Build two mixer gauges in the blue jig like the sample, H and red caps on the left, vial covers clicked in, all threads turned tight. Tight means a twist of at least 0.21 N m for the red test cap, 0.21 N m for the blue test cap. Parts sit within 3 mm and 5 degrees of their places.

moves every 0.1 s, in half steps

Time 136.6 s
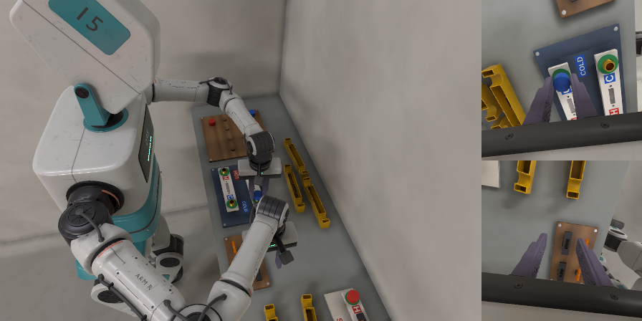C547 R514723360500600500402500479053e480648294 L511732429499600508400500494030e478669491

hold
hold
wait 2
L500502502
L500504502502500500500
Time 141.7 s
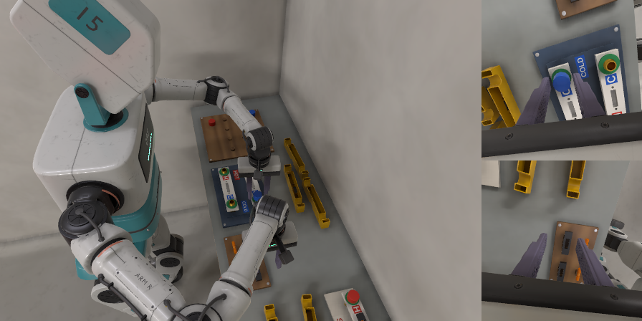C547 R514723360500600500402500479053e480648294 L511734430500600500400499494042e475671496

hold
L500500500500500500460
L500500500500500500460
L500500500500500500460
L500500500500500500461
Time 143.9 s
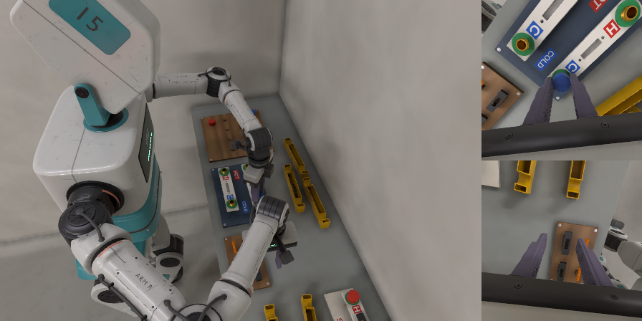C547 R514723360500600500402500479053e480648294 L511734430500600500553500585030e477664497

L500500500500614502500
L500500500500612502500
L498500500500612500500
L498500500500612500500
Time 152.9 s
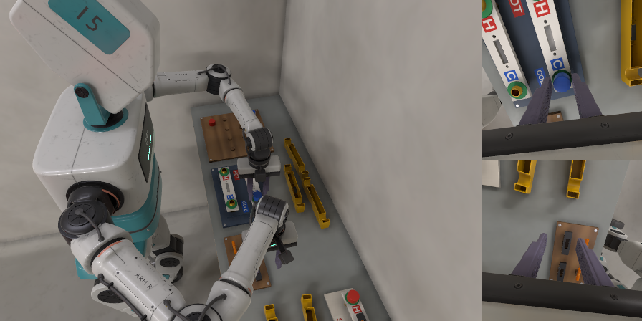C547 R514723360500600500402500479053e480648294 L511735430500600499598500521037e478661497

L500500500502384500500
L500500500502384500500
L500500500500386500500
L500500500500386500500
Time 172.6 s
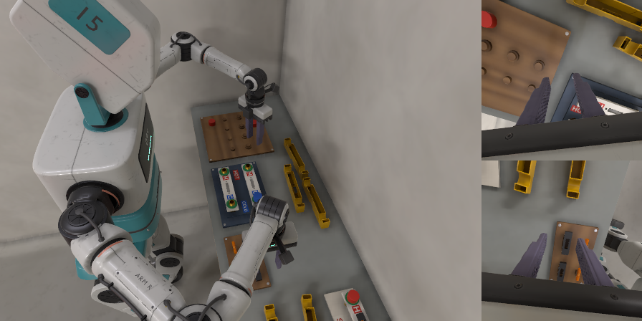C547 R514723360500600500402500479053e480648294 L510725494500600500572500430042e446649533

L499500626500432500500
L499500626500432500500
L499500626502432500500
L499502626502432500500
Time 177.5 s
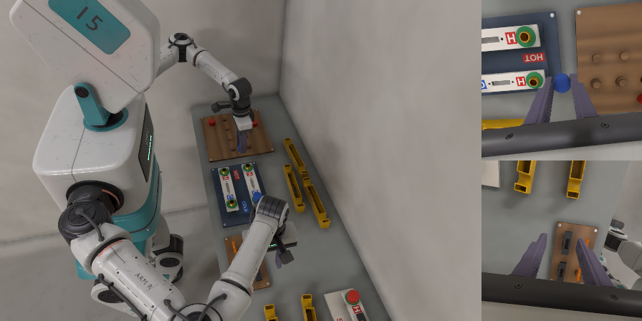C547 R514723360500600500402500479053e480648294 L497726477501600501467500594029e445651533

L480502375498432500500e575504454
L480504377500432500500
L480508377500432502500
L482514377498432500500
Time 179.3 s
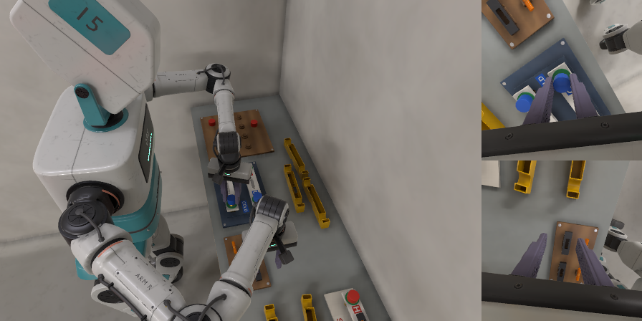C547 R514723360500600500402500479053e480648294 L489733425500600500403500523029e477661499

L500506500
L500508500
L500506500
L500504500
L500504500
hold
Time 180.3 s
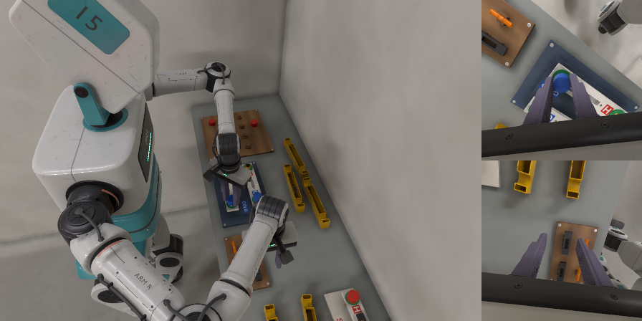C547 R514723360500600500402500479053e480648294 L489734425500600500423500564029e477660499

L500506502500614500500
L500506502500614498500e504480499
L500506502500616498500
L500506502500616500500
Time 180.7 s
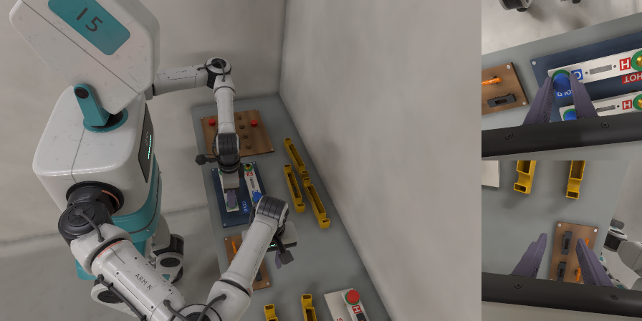C547 R514723360500600500402500479053e480648294 L488734425500600500500500600029e478656498

L500506502500614500500
L502506502500614500500
L502506502500616500500
L502506502500616500500
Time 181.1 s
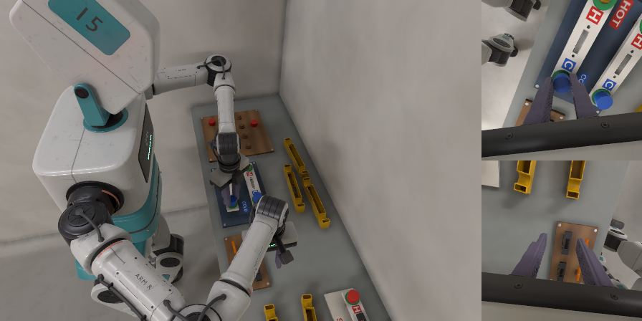C547 R514723360500600500402500479053e480648294 L489734425500600500576500565029e478654498

L502506502500614500500e503482496
L502506500500614500500
L502506500500614500500
L502506500500614500500
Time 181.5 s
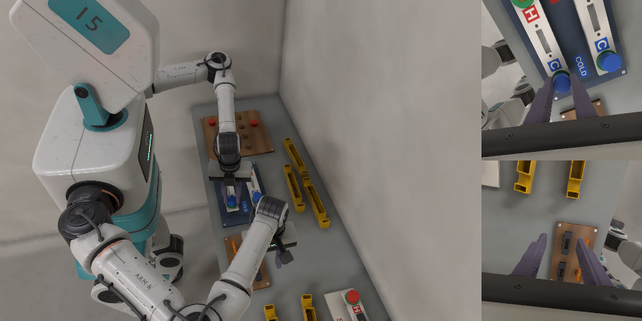C547 R514723360500600500402500479053e480648294 L489734425500600500599500484029e479650498

L500506500500616500500
L500506500502616500500
L500506500502614500500
L500506500500614500500
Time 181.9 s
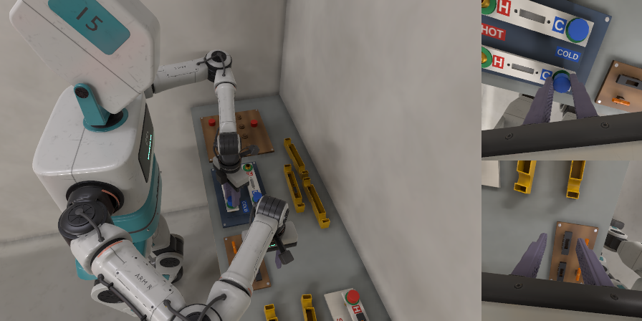C547 R514723360500600500402500479053e480648294 L489734425500600500560500420029e479649497

L500506500500616500500e503486492
L500506500502616500500
L500506500502614500500
L500506500500614500500
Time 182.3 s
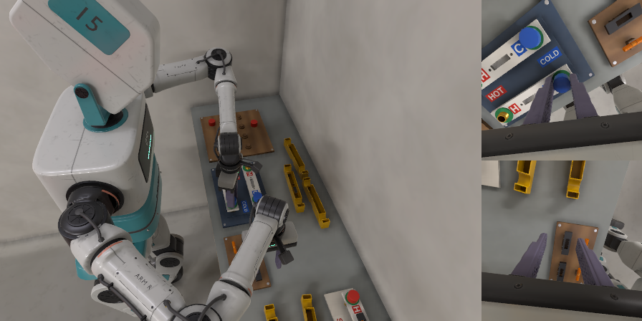C547 R514723360500600500402500479053e480648294 L489734425500600500467500406029e480646497

L498506500500616498500
L498506500500616498500
L500506500502608500510
L500506500502574500507
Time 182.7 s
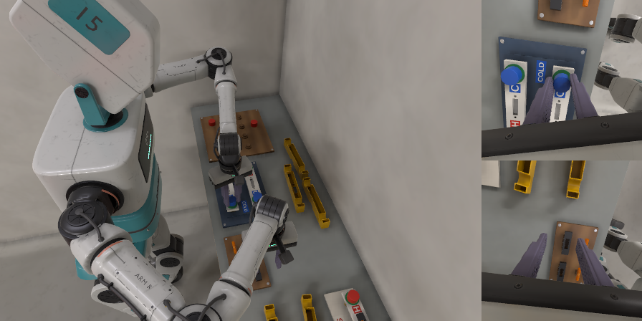C547 R514723360500600500402500479053e480648294 L489734424500600500409500459031e480645496

hold
L500502502500466498500
L497498504500410500500e499502506
L498500502498388500500
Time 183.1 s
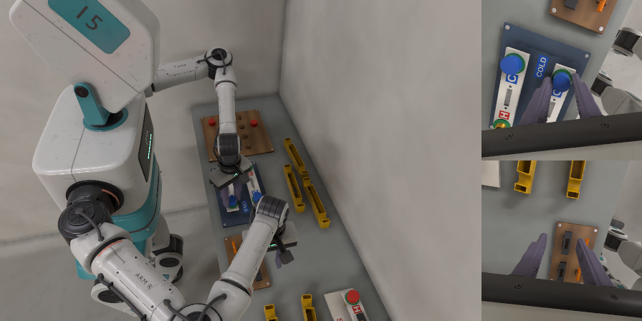C547 R514722360500600500402500479053e480648294 L489734425500600500430500428036e480646496

L502500500500386500500
L500500500500386500500e500506500
L500500500500384500500
L500500500500384500500
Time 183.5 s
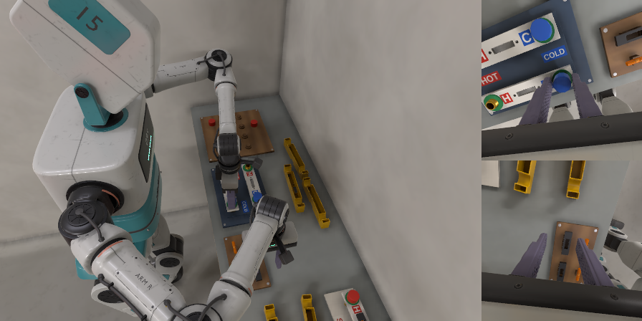C547 R514723360500600500402500479053e480648294 L489735425500600500500500400036e480647497

L500500500500384500500
L500500500500384500500
L500500500498386500500e497508504
L500502500498386500500
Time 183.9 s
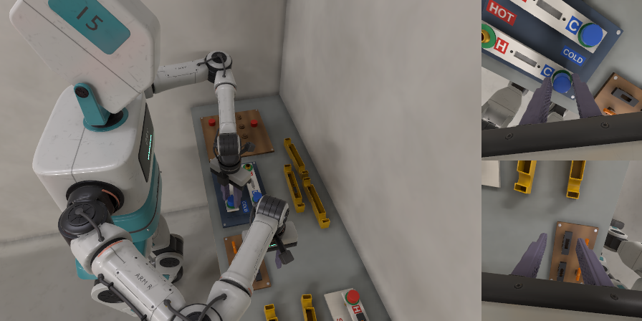C547 R514723360500600500402500479053e480648294 L489735425500600500584500446036e479650497

L500500500500384500500
L500500500500384500500
L500500500500386500500e500504498
L500500500500386500500
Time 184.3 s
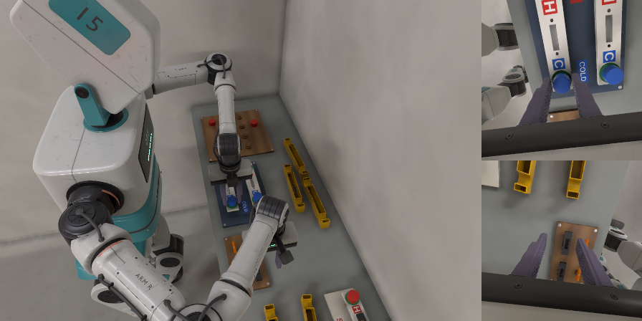C547 R514723360500600500402500479053e480648294 L489735425500600500595500531036e479652498

L500500498500384500500
L500500500500384500500
L500500500500386500500
L500500500500386500500
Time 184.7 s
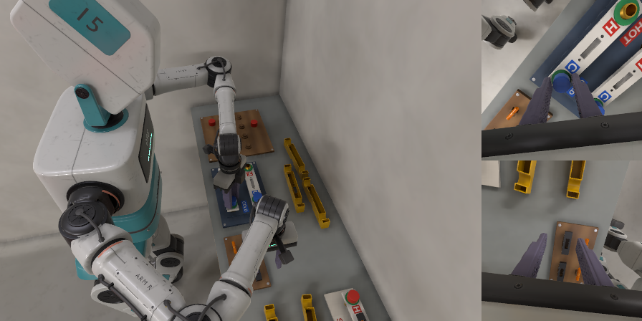C547 R514723360500600500402500479053e480648294 L489735425500600500536500593036e478655498

L500500500500384498500
L500500500500384500500
L500500500500386500500
L500500500500386500500e498508500
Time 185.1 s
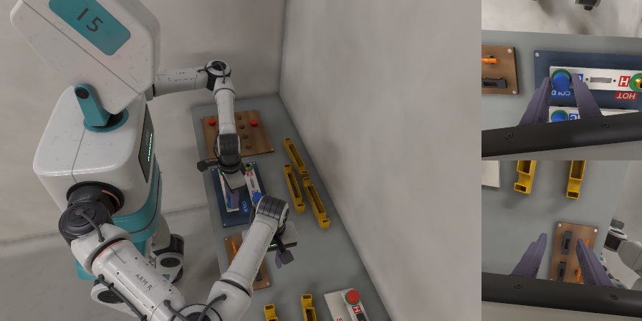C547 R514723360500600500402500479053e480648294 L489735425500600500451500587036e478659499

L500500500500384500463
L500500500500384500500
L500502500500392500500
L500500500500434500500
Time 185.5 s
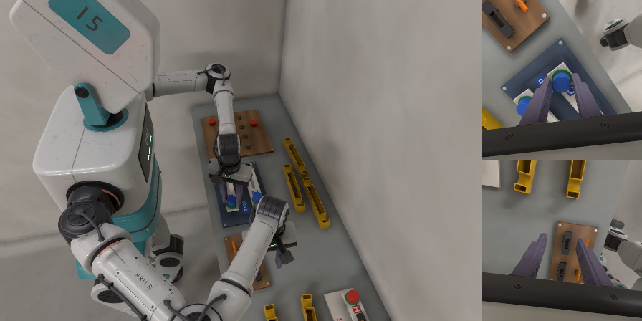C547 R514723360500600500402500479053e480648294 L489735425500600500403500524030e477662499

L500500502500478500500
L500500500
hold
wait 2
L500500500500550500500
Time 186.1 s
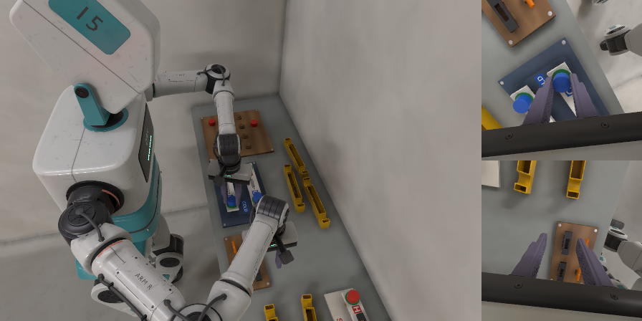C547 R514723360500600500402500479053e480648294 L489735425500600500403500525030e477662499

L500500500500598500500
L500500500500612500500
L500500500500612500500e504480501
L500500500500614500500
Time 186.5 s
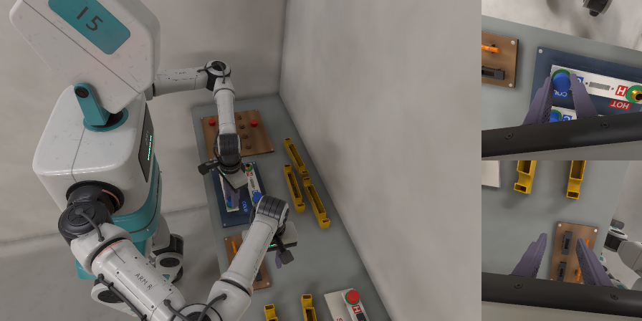C547 R514723360500600500402500479053e480648294 L489735425500600500456500590030e477659499

L500500500500614498500
L500500500500614498500
L500500500500614500500
L500500500500614500500e505478495
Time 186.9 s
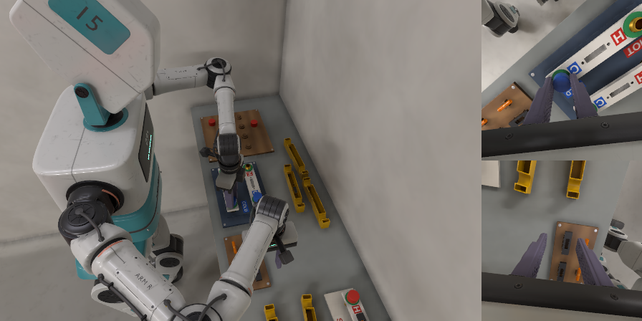C547 R514723360500600500402500479053e480648294 L489735425500600500541500591030e478656499

L500500500500614500500
L500500500500614500500
L500500500500614500500
L500500500500614498500
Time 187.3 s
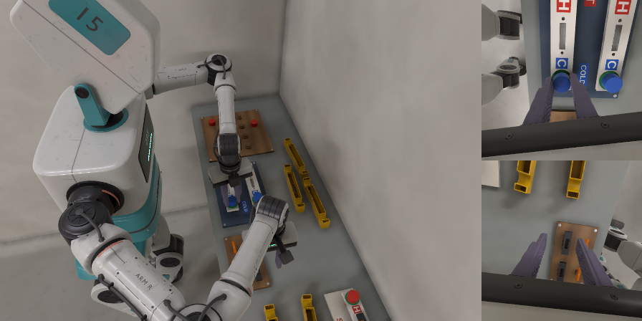C547 R514723360500600500402500479053e480648294 L489735425500600500596500527030e479652498

L500500500500614498500
L500500500500614500500
L500500500502614500500e502486498
L500500500500614500500
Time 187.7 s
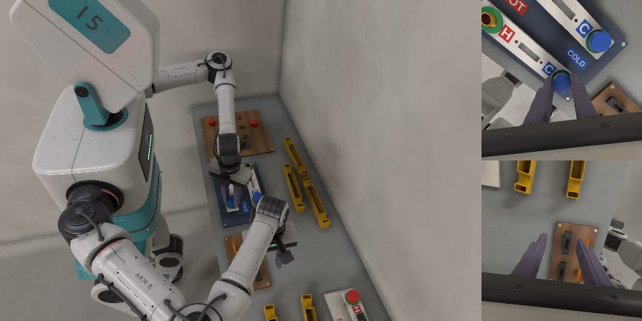C547 R514722360500600500402500479053e480648294 L489735425500600500582500443030e479650497

L500500500500614500500
L500500500500614500500
L500500500500614500500
L500500500500614500500e503484496
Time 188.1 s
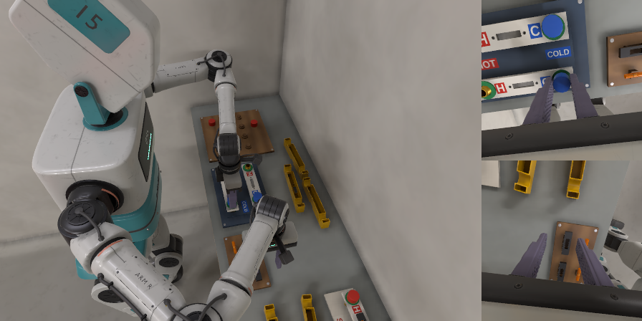C547 R514723360500600500402500479053e480648294 L489735425500600500509500400030e479648497

L500500500500614500500
L500500500500614498500
L500500500500614498500
L500500500500614500500
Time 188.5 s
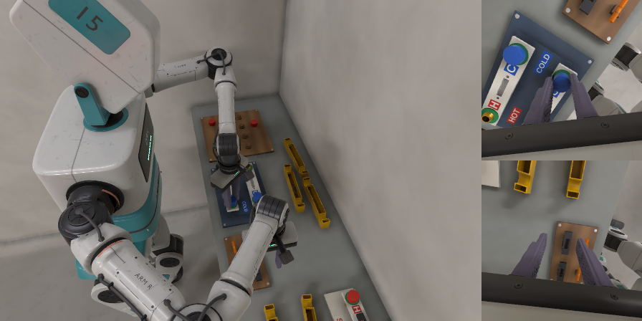C547 R514723360500600500402500479053e480648294 L489735425500600500430500429030e480646497

L500500500502606500510
L500500500500572500507
L500500500500528500500
L500500500500464500500
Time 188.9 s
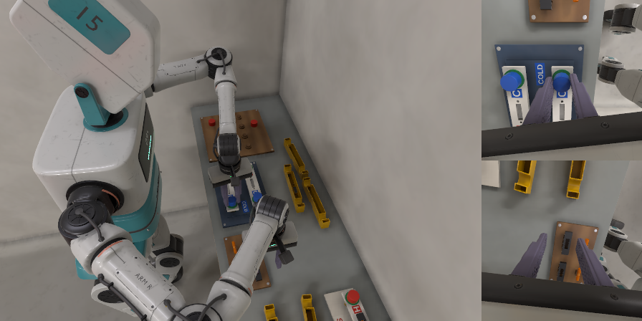C547 R514723360500600500402500479053e480648294 L489735425500600500408500461039e480645496

L500500500500410500500e500500500
L500500500500388500500
L500500500500386500500
L500500500500386500500
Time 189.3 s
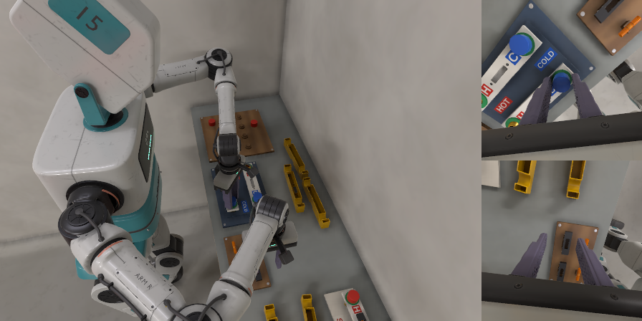C547 R514723360500600500402500479053e480648294 L489735425500600500468500405037e480646496

L500500500500384500500
L500500500498384500500
L500500500500384500500e499502504
L500500500500384500500
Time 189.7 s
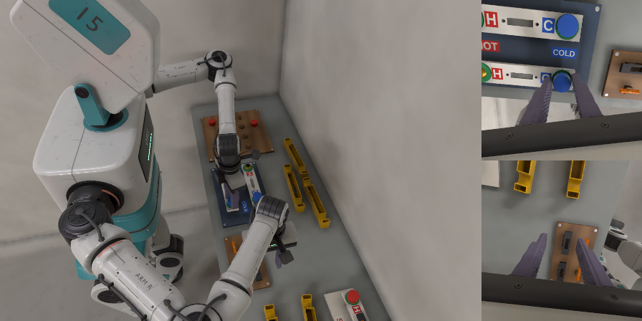C547 R514723360500600500402500479053e480648294 L489735425500600500553500415037e480648497

L500500500500386500500
L500500502498386500500
L500500500498384500500
L500502500500384500500
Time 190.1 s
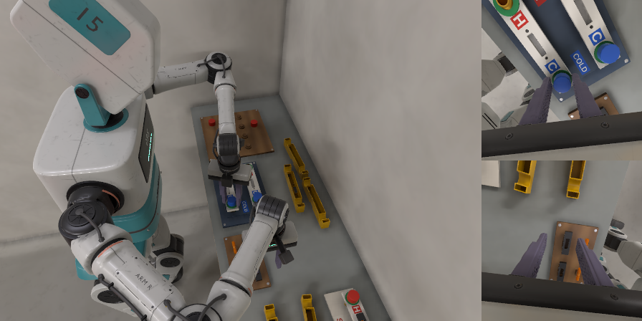C547 R514723360500600500402500479053e480648294 L489735425500600500597500477037e479651498

L502500500500386500500
L500500500500386500500e497510504
L500500500500384500500
L500500498500384500500
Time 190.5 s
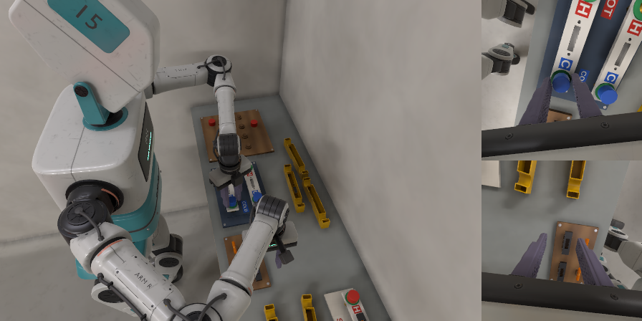C547 R514723360500600500402500479053e480648294 L489735425500600500572500569037e479654498

L498502500500386500500e500508502
L500500500500386500500
L500498500500384500500
L500498500500384500500
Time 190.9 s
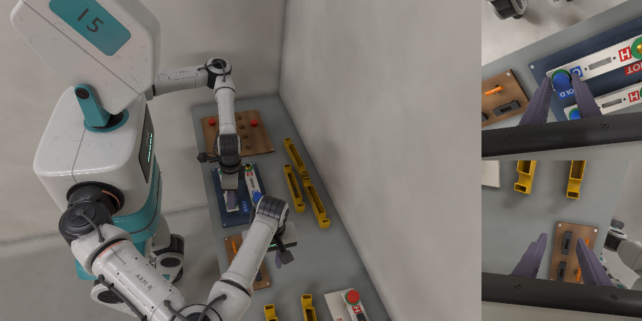C547 R514723360500600500402500479053e480648294 L489735425500600500492500600037e478656498

L500502500500386500500
L500500500500386500500
L500500500500384500463
L500500500500384498500
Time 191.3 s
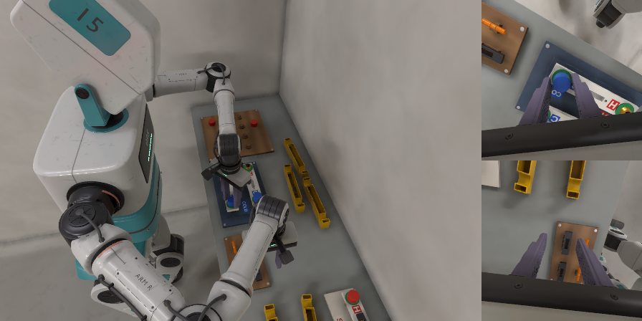C547 R514723360500600500402500479053e480648294 L489735425500600500418500557037e477660499

L500502500500394500500e496512499
L500500500500434500500
hold
hold
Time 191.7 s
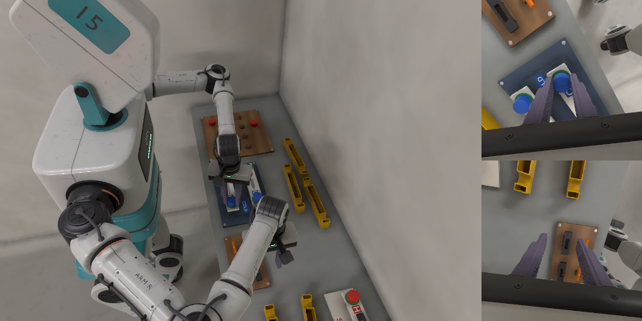C547 R514723360500600500402500479053e480648294 L489735425500600500402500520030e477662499

L500500500500500500500
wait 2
L500500500500548500500
L500500500500598500500
L500500500500612500500
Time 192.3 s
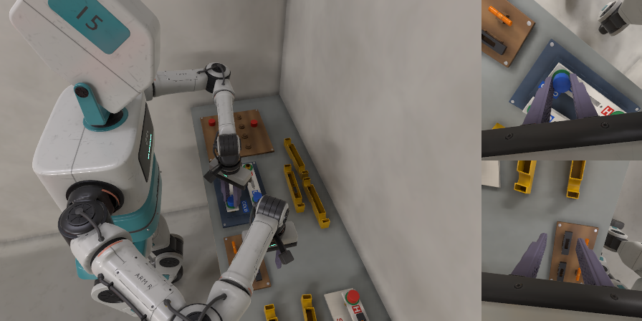C547 R514723360500600500402500479053e480648294 L489735425500600500422500563030e477661499

L500500500500614500500
L500500500500614500500e504480499
L500500500500614500500
L500500500500614500500
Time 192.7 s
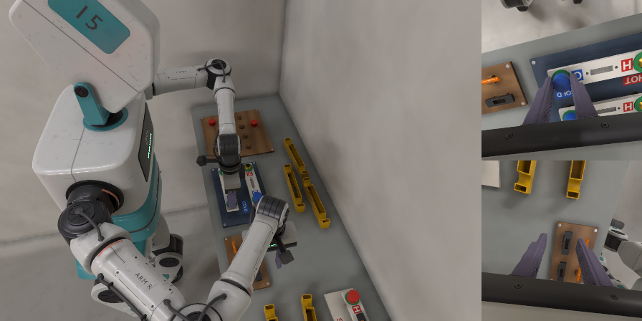C547 R514723360500600500402500479053e480648294 L489735425500600500498500600030e478657499

L500500500500614498500
L500500500500614498500
L500500500500614500500
L500500500500614500500e505480495
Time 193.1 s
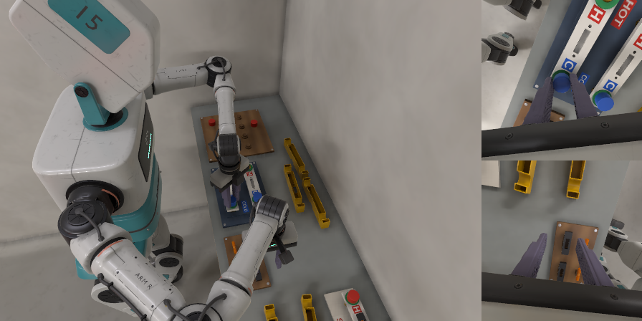C547 R514723360500600500402500479053e480648294 L489735425500600500576500565030e478655498

L500500500500614500500
L500500500500614500500
L500500500500614500500
L500500500500614500500
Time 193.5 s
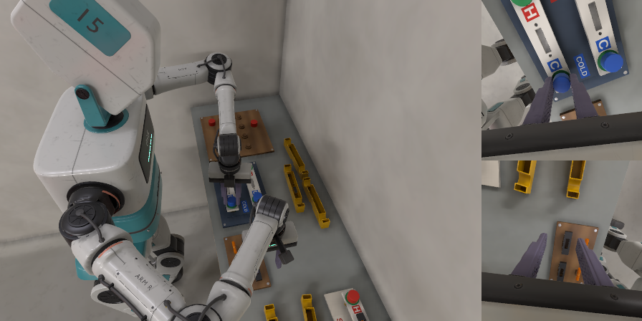C547 R514723360500600500402500479053e480649294 L489735425500600500599500484030e479651498

L500500500500614500500e503484496
L500500500500614500500
L500500500500614500500
L500500500500614500500
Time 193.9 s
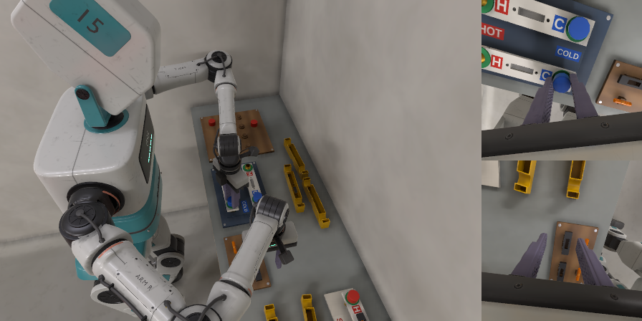C547 R514723360500600500402500479053e480649294 L489735425500600500551500414030e479649497

L500500500500614500500
L500500500500614500500e503484494
L500500500500614500500
L500500500500614498500
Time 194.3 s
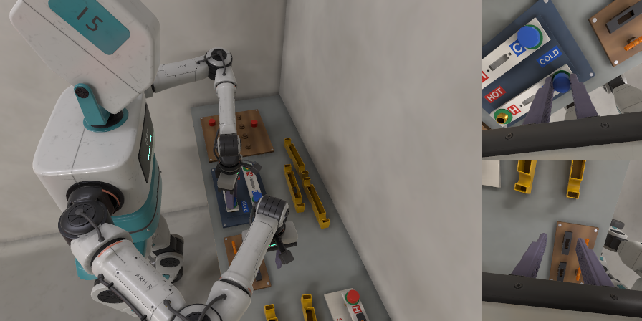C547 R514723360500600500402500479053e480648294 L489735425500600500466500406030e480646496

L500500500500614498500
L500500500500614500500
L500500500502606500510
L500500500500572500507
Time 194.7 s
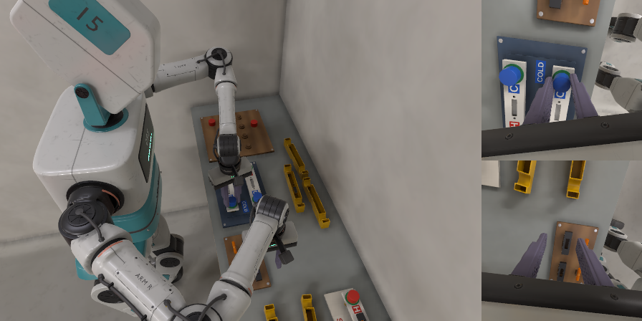C547 R514723360500600500402500479053e480648294 L489735425500600500409500459030e480645496

L500500500500528500500
L500500500500464500500
L500500500500410500500e500500500
L500500500500388500500
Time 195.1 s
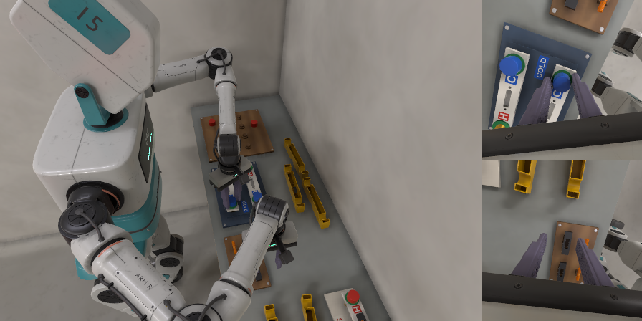C547 R514723360500600500402500479053e480648294 L489735425500600500430500428037e480645496

L500500500500386500500
L500500500500386500500
L500500502500384500500
L500500500500384500500
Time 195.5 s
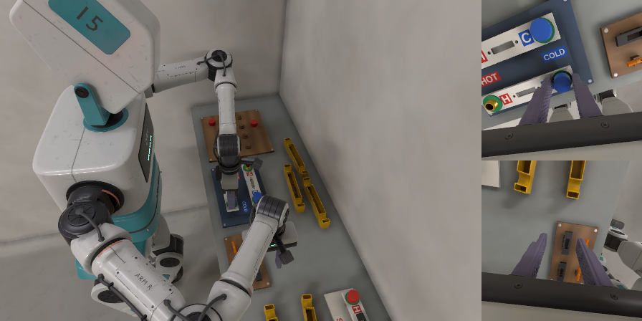C547 R514723360500600500402500479053e480648294 L489735425500600500512500401037e480647497

L500500500500386500500
L500500500500386500500e500502500
L500500500498384500500
L500500500498384500500
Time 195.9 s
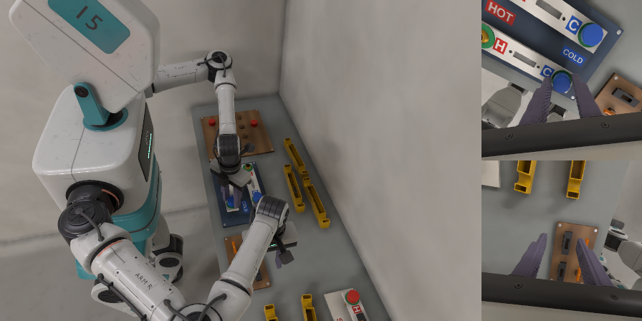C547 R514723360500600500402500479053e480648294 L489735425500600500584500446037e479649497

L500502500500384500500
L500500500500386500500
L500500500500386500500
L500500500500384500500
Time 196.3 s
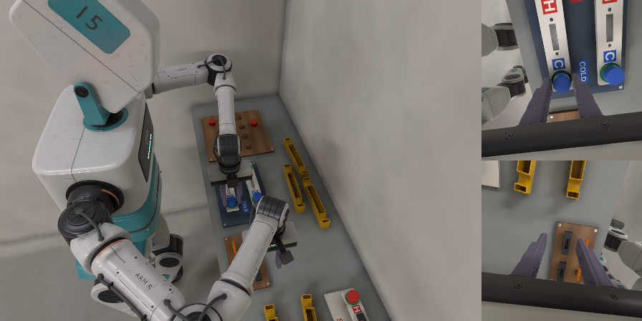C547 R514723360500600500402500479053e480648294 L489735425500600500595500531037e479652498

L500500500500384500500e500506500
L500500500500386500500
L500500500500386500500
L500500500500384500500
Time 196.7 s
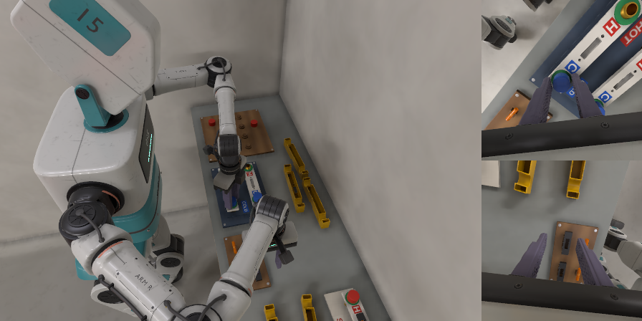C547 R514723360500600500402500479053e480649294 L489735425500600500536500593037e479655498

L500500500500384500500
L500500500500386498500
L500500500500386500500
L500500500500384500500
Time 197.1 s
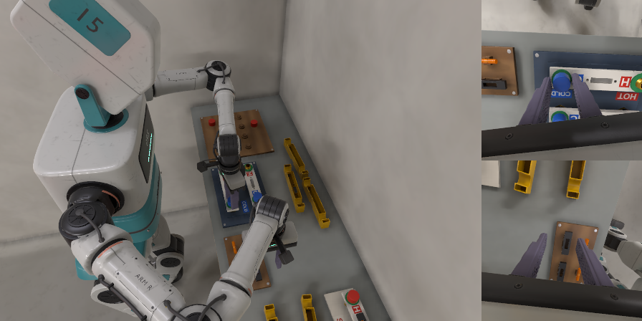C547 R514723360500600500402500479053e480648294 L489735425500600500451500587037e478659499

L500502500500384500463e495514503
L500500500500386500500
L500500500500394500500
L500500500500434500500
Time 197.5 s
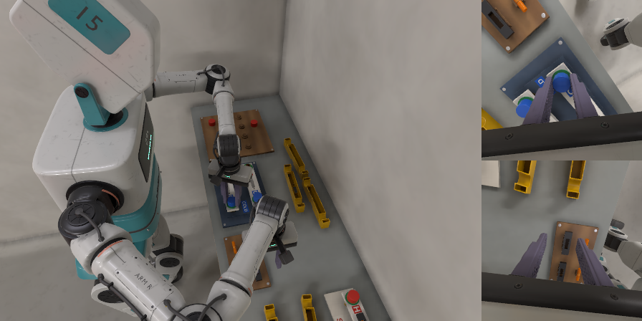C547 R514723360500600500402500479053e480648294 L489735425500600500403500525030e477662499

L500500500500476500500
hold
hold
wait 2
L500500500500550500500
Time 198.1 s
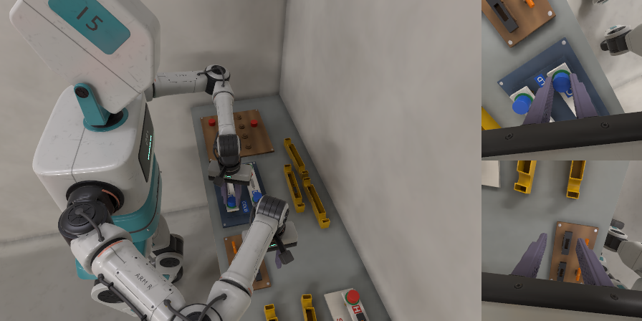C547 R514723360500600500402500479053e480648294 L489735425500600500402500520029e477663499

L500500500500598500500e504482499
L500500500500612500500
L500500500502614500500
L500500500502614500500
